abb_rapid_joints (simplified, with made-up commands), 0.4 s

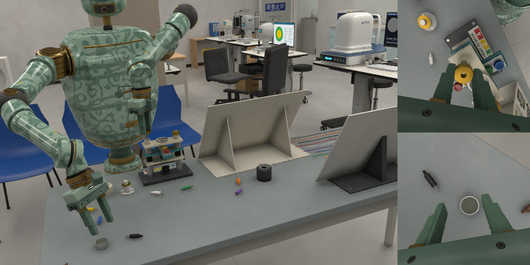R joints 79 46 -94 63 -107 60 -25, 616 -362 71, 30 14 -94, 42 -91 0, 52. L joints 124 -7 -123 99 136 -63 130, 372 -60 200, 0 0 -100, -43 90 0, 25. Torso joints 357. Base. Camera 1423 -637 603, -74 58 -34, 63 77 -7
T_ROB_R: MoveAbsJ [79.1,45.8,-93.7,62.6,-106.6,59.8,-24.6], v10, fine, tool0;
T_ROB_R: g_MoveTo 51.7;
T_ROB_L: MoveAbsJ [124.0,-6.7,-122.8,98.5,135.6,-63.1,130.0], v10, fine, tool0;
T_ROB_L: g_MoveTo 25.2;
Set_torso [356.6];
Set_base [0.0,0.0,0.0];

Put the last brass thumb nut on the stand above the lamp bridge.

T_ROB_R: MoveAbsJ [78.2,46.0,-92.9,62.5,-106.4,57.7,-23.1], v20, fine, tool0;
T_ROB_L: MoveAbsJ [124.0,-6.7,-122.8,98.4,135.7,-63.1,130.1], v10, fine, tool0;
T_ROB_L: g_MoveTo 0.0;
Set_base [0.0,-0.3,0.0];
